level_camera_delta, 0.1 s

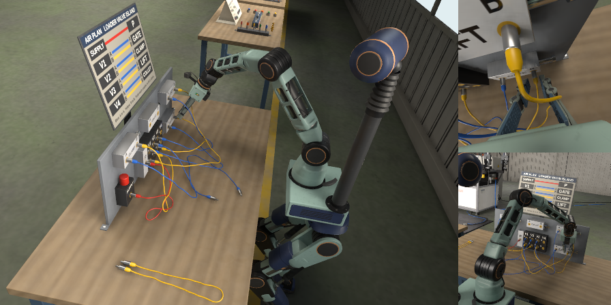R -130 838 1428, -49 87 7, 13 0 99, 27. Base. Camera 955, 6 59 81, 99 -11 0

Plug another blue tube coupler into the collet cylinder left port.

R531470488500492500500 B500500500
